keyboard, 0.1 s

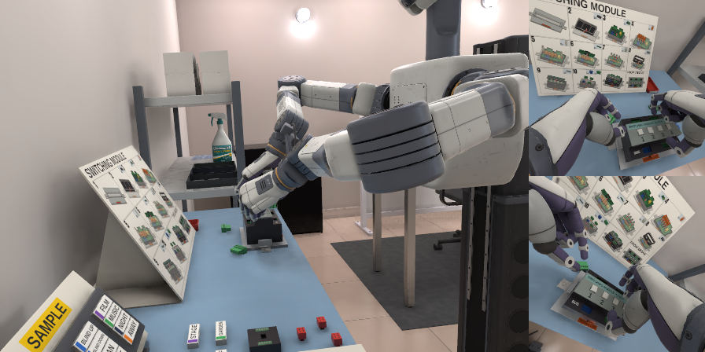R -27 256 1013, 3 100 0, -99 3 -11, 33, tips 15 13 110, 15 80 111, 7 43 74, -9 40 66, -21 39 58. L -33 240 910, -7 69 72, 98 -9 18, 6, tips 15 -32 125, 15 -62 125, 7 -44 74, -10 -40 66, -22 -39 59. Base. Camera 351, -1 18 98, 100 6 0

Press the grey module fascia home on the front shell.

R> a6 r15 w13 k3 e1 L> d1 r5 w11 k5 e1 x1
